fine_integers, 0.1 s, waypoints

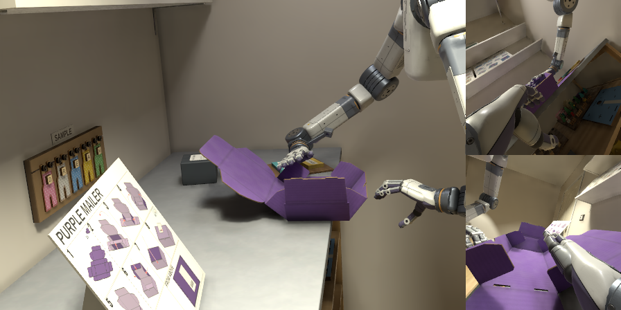R 393 -116 841, -30 65 -69, 27 76 59, 29, tips 55 104 74, 26 143 97, 4 153 102, -18 147 96, -40 123 85. L 170 -5 790, 68 -30 -67, -53 43 -73, 76, tips 15 -1 124, 21 -92 125, 4 -92 125, -13 -93 122, -28 -94 107. Base. Camera 248 1558 1335, 21 -95 -23, -98 -19 -8
39304,-11580,84095,-2080,-25733,-9527,2937,5510,10383,7427,2635,14329,9686,434,15309,10218,-1788,14667,9574,-3978,12298,8457,17022,-549,78979,-11662,21896,-8743,7568,1485,-145,12444,2076,-9230,12527,370,-9196,12507,-1272,-9257,12164,-2768,-9430,10731,0,0,0

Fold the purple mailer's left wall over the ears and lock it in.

39227,-11504,84165,-2072,-25805,-9464,2873,5512,10378,7434,2696,14410,9607,437,15311,10215,-1782,14691,9572,-3949,12245,8540,17890,-6232,78916,-11593,21955,-8263,7652,1489,-132,12442,2070,-9213,12528,373,-9214,12508,-1266,-9245,12160,-2763,-9446,10726,-2,3,0
